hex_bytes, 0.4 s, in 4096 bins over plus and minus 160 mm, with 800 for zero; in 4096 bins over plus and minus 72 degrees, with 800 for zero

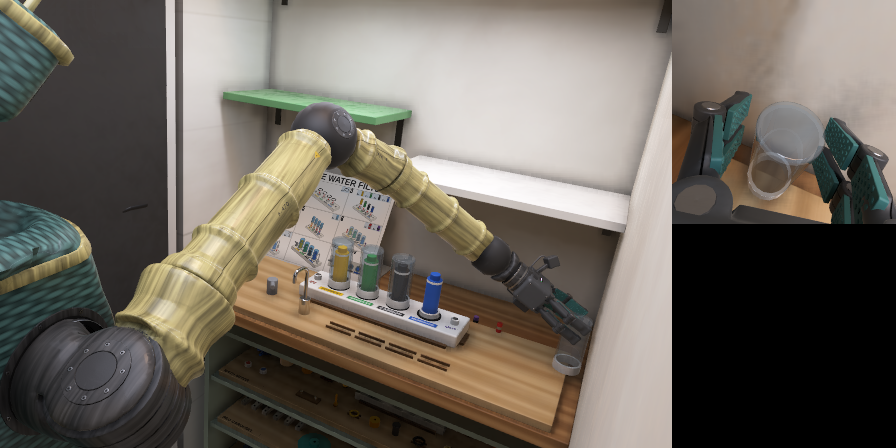R 564 533 1021, 82 50 -27, -33 2 -95, 70. Base. Camera 1479, 3 33 94, 100 -9 0

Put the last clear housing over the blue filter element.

80C80280180080080096A800800800
